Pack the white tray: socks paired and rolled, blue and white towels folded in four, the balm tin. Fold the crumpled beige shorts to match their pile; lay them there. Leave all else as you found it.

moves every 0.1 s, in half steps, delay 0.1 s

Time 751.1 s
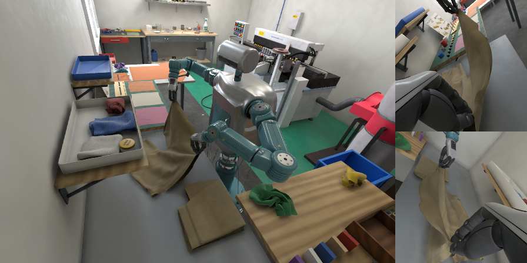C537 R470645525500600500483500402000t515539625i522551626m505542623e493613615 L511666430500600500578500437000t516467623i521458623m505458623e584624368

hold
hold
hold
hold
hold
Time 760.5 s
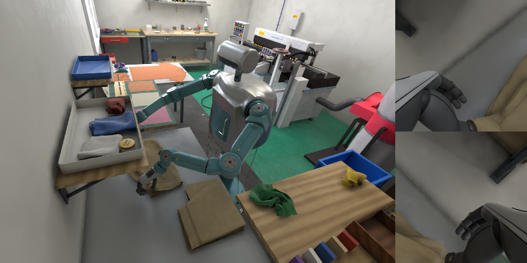C537 R384700482464592481419460457036t515521625i521572625m504572625e469645552 L451700393495600497583506556037t515479624i521428626m504428626e544646387

hold
L500500500
hold
hold
hold
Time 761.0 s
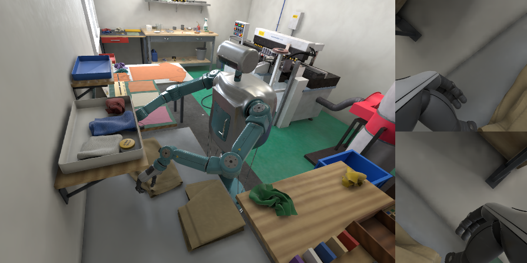C537 R384697482464591481419460457036t515521625i521572625m504572625e469645553 L451697393495600496583507556036t515479624i521428626m504428626e544646387

hold
L499502503
L499500506 B500502500
L497500507 B500504500
L496500508 B500505500
L495500511 B500506500
L494500516 B500507500
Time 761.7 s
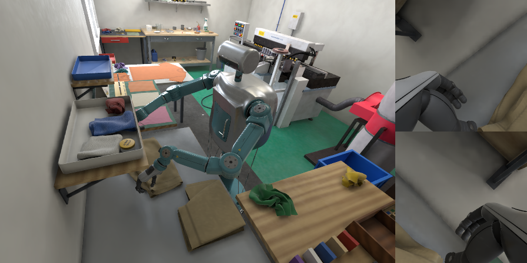C537 R384697480464591481419460457036t515521625i521572625m504572625e470645551 L451697393495600496583507556036t515479624i521428626m504428626e544646386

L494500516 B500509500
L493500519 B500510500
L492500520e487496509 B500511500
L491500523 B500512500
L490500525 B500513500
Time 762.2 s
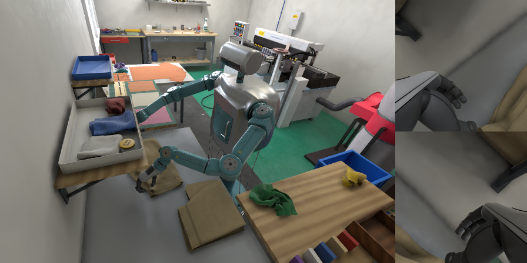C537 R386697475464591481419459457036t515521625i521572625m504572625e472645545 L451697393495600496583507556036t515479624i521428626m504428626e543646383

L489500527 B500513500
L487500528 B500514500
L487500530 B500515500
L488500529 B500516500
L489500531 B500516500
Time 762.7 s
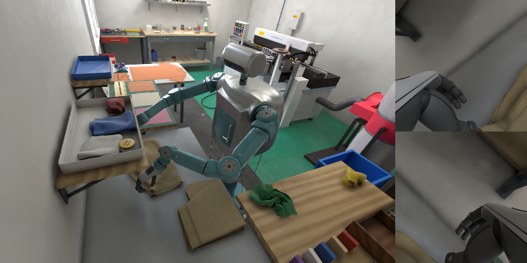C537 R389698468464591481419460457036t515521625i521572625m504572625e475645538 L451697393495600496583507556036t515479624i521428626m504428626e542647380

L489500531 B500516500
L488500532 B500516500
L487500530 B500516500
L487500530 B500516500
L488500532 B500516500
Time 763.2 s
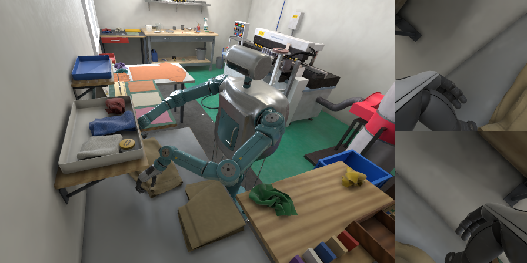C537 R393698459464591481419460457036t515521625i521572625m504572625e478645529 L451697393495600496583507556036t515479624i521428626m504428626e541648377

L489500531e483496518 B500515500
L488500529e483494518 B500515499
L487500528 B500514499
L489500527 B500514500
L490500525 B500513501
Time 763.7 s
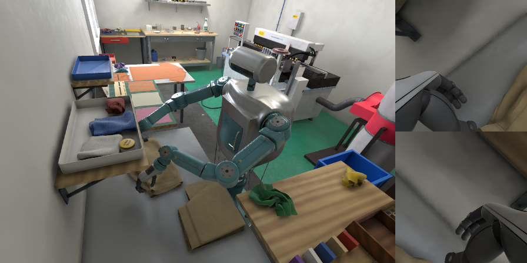C537 R396697452464591481419460457036t515521625i521572625m504572625e482645522 L451697393495600496583506556036t515479624i521428626m504428626e539647375

L493500522 B500512500
L493500522 B500511500
L492500520 B500510500
L492500517 B500508500
L494500513 B500507500
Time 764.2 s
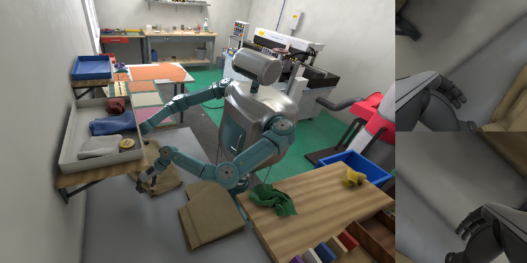C537 R399697446464591481419460457036t515521625i521572625m504572625e484645516 L451697393495600496583507556036t515479624i521428626m504428626e539647374

L496500512 B500506500
L497500509 B500505500
L497500507 B500503500
L498500504 B500502500
hold
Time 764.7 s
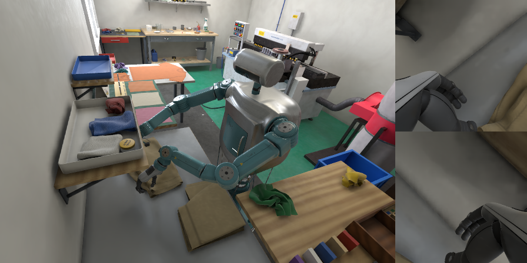C537 R400697444464591481419460457036t515521625i521572625m504572625e485645514 L451697393495600496583507556036t515479624i521428626m504428626e539647374

hold
R511500495505496497500t500499500i500501500m500502500 L530490531500508500500t500501500i500499500m500499500
R521502491508492494500t500493500i500507500m500507500 L559480564500516500500t500505500i500495500m500495500
R524502489510490493500t500488500i500512500m500513500 L568480577500520500500
R525506491510490493500t500485500i500515500m500515500 L564484578500522500500e512510490
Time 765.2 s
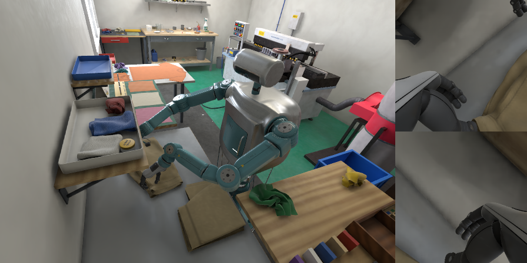C537 R402698442467593483420463453044t515518625i521576625m504576625e484643515 L459694402494600497587507549041t515481624i521425626m504425626e542650370

R522508490510490493500 L557490580500522500500e504506499
R521508491512492492500 L550492580501520497500
R522508490512492492500 L540494579501520497500
R519508490510490493500 L530496578500520500500
R514510493509490492500 L519498576500520500500
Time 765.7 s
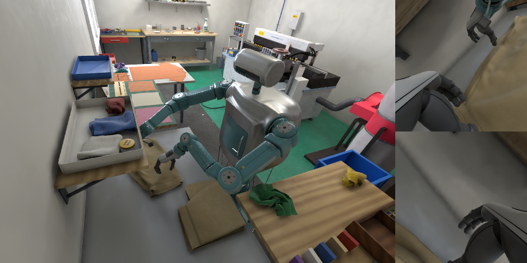C537 R409700440474596490422473443069t515505625i521589625m504589625e483640514 L472692423493600498595507532045t515483624i521423626m504423626e542652373

R513510494511490491500 L507500577502520499500
R511510495512492492500 L495504580502516499500e475498550
R511512495510492493500 L488508587500510500500e472496566
R508514497510490493500 L482514596500506500500e468486579
R504512499510490493500 L481520601500506500500e468480586
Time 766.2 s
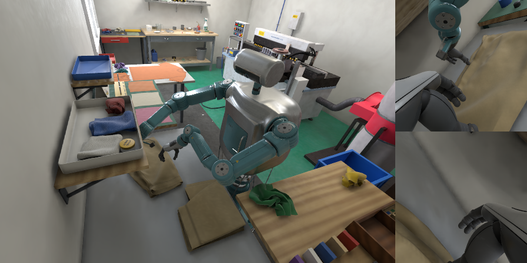C537 R412703439481598498426484434070t515504625i521589625m504589625e482638509 L471693445493600499598507518045t515483624i521423626m504423626e535651389

R503512498510492493500 L480524597501506502500e478486586
R502514499508494494500 L481528587501506502500
R502516499508492494500 L486532567501506502500
R503520501508492494500 L491534544501506502500
R502520499508494494500 L493538522
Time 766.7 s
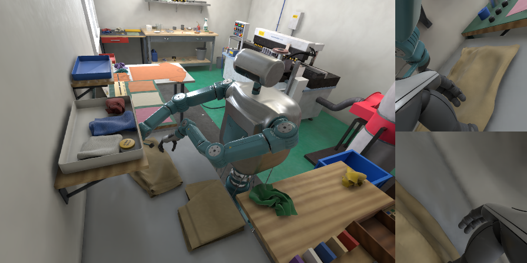C537 R413707439487599505431494428070t515504625i521589625m504589625e484639503 L467700467493600499599507513046t515483624i521423626m504423626e533650408

R499520498508494494500 L494542506
R499522498507494496500 L494546499
R502522499507494496500 L494546499
R502514499505496497500 L496530498
R500506500 Lm500499500
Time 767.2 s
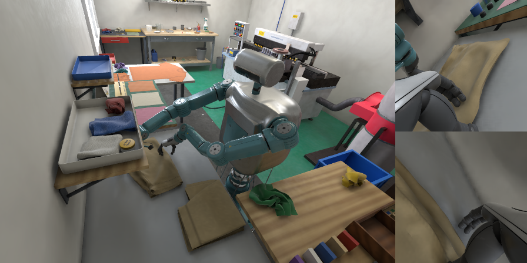C537 R413712439491599511435502424069t515505625i521589625m504589625e487641492 L465712468493600499599507512045t515483624i521423626m504423625e535654412

hold
hold
R502504503t500502500i500496501m500497501 L497502499t500497500i500503500m500503500
R503504505t500504500i500494500m500495500 L494502499498500501500t500495500i500506500m500505500
R503506508t500504500i500495500m500495500 L492502498m500505500
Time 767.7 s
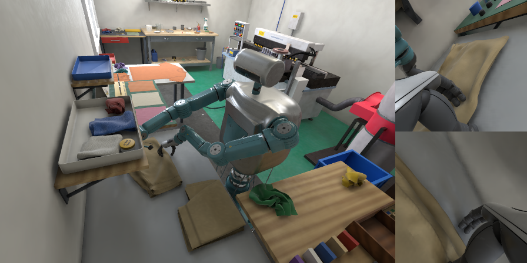C537 R414712439491599511435503424068t515506624i521589626m504588625e487641494 L465712468492600500599508512044t515483624i521424626m504424625e535654412

R506506508t501504500i500496500m500495500 L492502498499500503500t500496500i500506500m500505500
R506506508502500499500t500504500i500495500m500495500 L493502500t500496500i500506500m500505500
R503506508t501504500m500495500 L493504500499500503500t500496500i500506500m500505500
R504506507t500504500i500495500m500495500 L492504498499500506500t500495500i500506500m500505500
R506506508t500504500i500495500m500495500 L493504497499500506500t500495500i500506500m500505500
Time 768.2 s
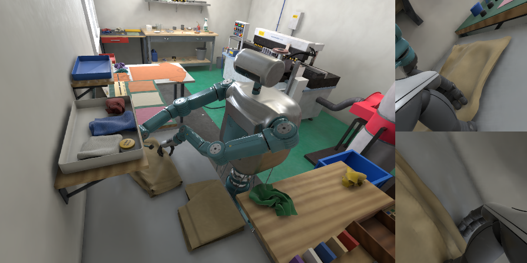C537 R415712440491599511435503424055t515511624i521583625m504580625e485641497 L463712468490599499599510512031t515478625i521433626m504432625e535654413

R504506509502500499500t501504500i500495500m500495500 L494504499499500506500t500495500i500506500m500505500
R503506508t501504500i500495500m500495500 L493504500499500506500t500494500i500507500m500505500
R504506507t501504500i500495500m500495500 L493504500500500507500t500494500i500507500m500505500
R506506508t500504500m500495500 L494506499499500510500t500494500i500507499m500505500
R506506508503500498500t500504500i501495500m500495500 L494506499499500510500t500494500i500508499m500505500
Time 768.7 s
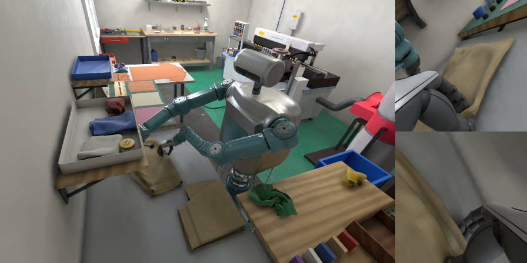C537 R416712441491599512436503424043t515517624i521579625m504572625e485640501 L461712468484599498598516512016t515472625i521443626m504440625e536654413

R504506509t500504500i501495500m500495500 L494506499498500508500t500493500m500505500
R503506508t501504500i500495500m500495500 Lt500493500i500506500m500505500
R506506508503502498500t500504500i500495500m500495500 Lt500493500i500505499m500506500
R506506508t500504500i500495500m500495500 L498504497t500492499i500505499m500506499
R506508508502500496500t500503500i500495500m500495500 Lt501490499m500507499
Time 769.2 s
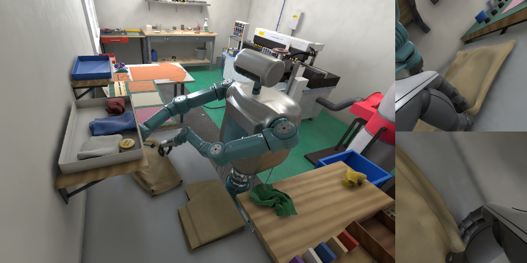C537 R417712443493599513435505424030t515524624i521574625m504564625e484640503 L461711468480598498597520511004t514467626i521450626m504446626e536655413

R504508509502500496500t500504500i500495500m500495500e498494501 L498504497t501495499m500507499
R504508509505502497500i500494500m500495500e497492499 L501502497t501487497i499506498m501505498
R506508508507502496500t500504500i500494500m500494500 L502502499t503474491i498514494m501509495
R506508508507500496500t500504500i500494500m500494500 Lt504463483i497521489m501512492
R504508507505500497500t500504500i500493499m500494499 L500500500t505462482i495522489m501513493
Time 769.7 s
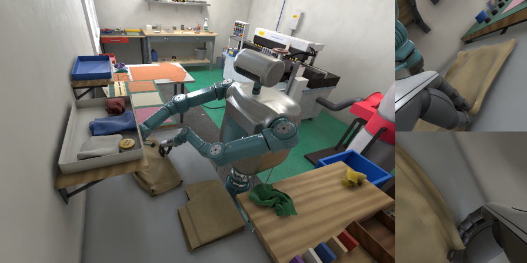C537 R418712444495599515435508424021t515528624i521569626m504558626e483639503 L461711468480598498597520511000t514464626i523452625m504449626e536655412

Rt500504500i500493499m500493499
Rt500504500i500494500m500493499 L499500498i496522488
R502504503t500505500m500494499 L499498498
Rt500506500i500496500m500494499
Rt500506500i500494500
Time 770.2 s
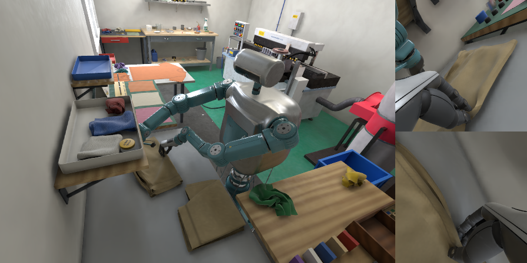C537 R418712444496598517435510424008t515532625i521561626m504551626e483638503 L461711468480598498597520512000t511461625i521452625m501450626e536655412

Rt500507500i500494500
Rt500502499i500494499m501497498
Ri500492499
Ri500492499
Ri500492499
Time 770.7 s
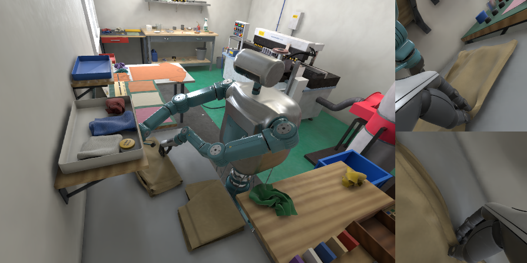C537 R418712444496598517435510425005t515532625i521555626m504550626e483638502 L461711468480598498597520512000t511461625i521452625m501450626e536655412

Rt500508498i500495498
Rt501521494i499488495m500493497
R501502502t503531488i498481491m501489494
R502494503497502502500t504535484i497477489m501487493 L503494501
R504484507489504505500t504535484 L506484501500502500500t508465483
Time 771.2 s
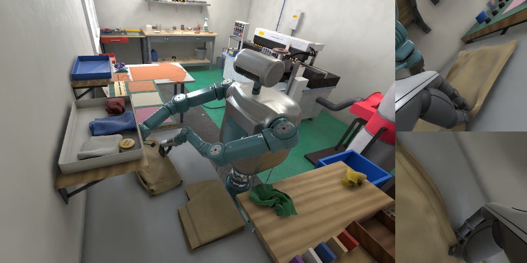C537 R418711445495599516435509425002t515534625i521552626m506550626e483638504 L461710468480598497597520512000t511461625i521451625m501450626e536655412

R508474509486504507500 L511476502500504500500
R512468511486502507500 L515472504501506497500
R515464512487502509500m499486492 L517470503501506497500
R515462512487502509500i497477488 L518468502
R519460514489506505500 L524462503500506500500
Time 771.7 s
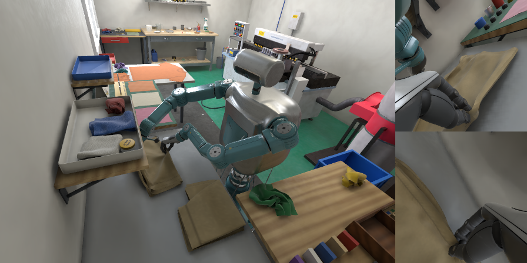C537 R421703447488599504433495426001t515534625i521552626m504549626e481634521 L465703469481598499598519508000t511461625i521451625m501450626e535654407

R523456516492508498500t504536483 L530458502500512500500
R528452520495510496500 L537454502500514500500
R532450522498510497500 L542452501500512500500e494484466
R524464518498508497500 L532464501500508500500
hold
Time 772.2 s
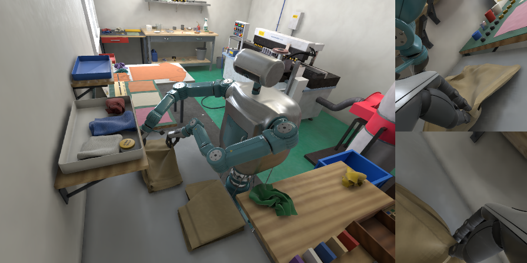C537 R428691452489599500427492432001t515534625i522551626m504549626e482630532 L474691469480598501598520498000t511460625i521451625m501450626e534651399

hold
hold
hold
hold
R500500500
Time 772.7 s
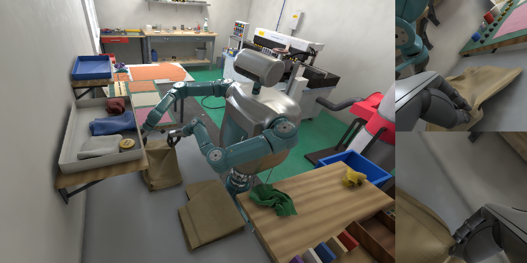C537 R428691452490600500427493433001t515534625i522551626m504549626e482630533 L474691469480598501598520498000t511460625i521451625m501450626e534651399

hold
R509486506500502500500 L512486499500504500500
R527464518499506498500e504478531 L531464499500508500500
R535448525496508498500e507470543 L544448497498510501500
R538444525496510498500 L548444497498512501500
R539446522498510497500 L544444495500514500500
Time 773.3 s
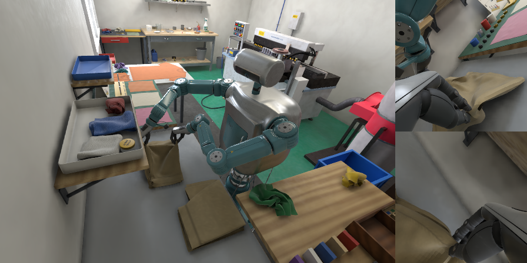C537 R435682456491600498423492437001t515534625i522551626m504549626e483625540 L482682469479598502597521490000t511460625i521452625m501450626e533649394

R537446519498510497500 L541446492501514497500e487462470
R535444517497510499500 L539446491499512496500e483446471
R537444519497510499500 L541444490498512497500e481438472
R537442516497510499500 L542444487498514497500e487440473
R537444516497510499500 L541446485498514494500e492454474
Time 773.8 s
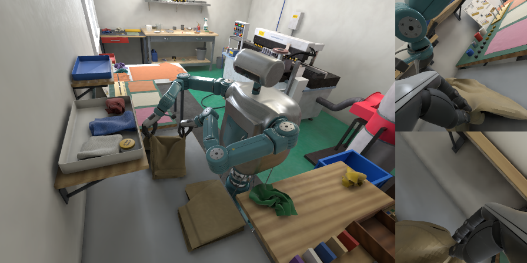C537 R444667461492600497417491444001t515534625i522551626m504549626e486620548 L493667466481598504596519478000t511460625i521452625m501450626e529636386

R534446516498510501500 L537446483498512494500e498466475
R533448514500510500500 L533448481499512496500
R529450512499508498500 L528450477499514496500
R525454510497508499500 L522454471499512496500
R523458506498510501500 L517458467498512494500
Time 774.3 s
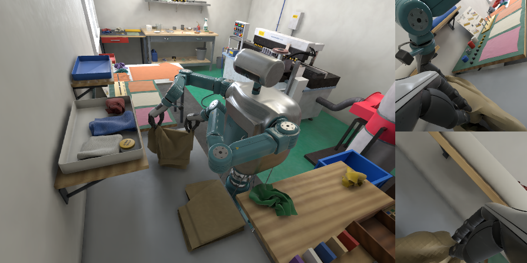C537 R452655464491599495413490451001t515534625i522551626m504549626e487615551 L501655461485599505593516468000t511460625i521452625m501450626e530630380

R522458500498510501500 L512460461497514495500
R522460493499510503500 L508460451498514497500
R522460486499510503500 L509460444498514497500
R522460478499508503500e487476470 L508460440497514495500
R521462474498508504500e488470467 L507462435498514497500
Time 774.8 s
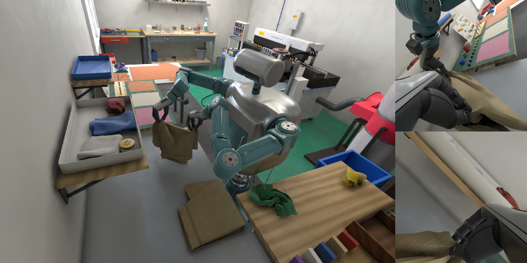C537 R459643462488599495409487460001t514534625i522551626m504549626e486610548 L505643447490599505588511455000t511460625i521452625m501450626e536624365

R522468471498510504500e486474461 L507466431499514496500
R522470468499510503500 L507472431499514496500t508465483
R522476468499510503500 L505478432497514495500
R522482471499510503500 L503482436497514495500
R517490479499506503500 L503488450498510497500
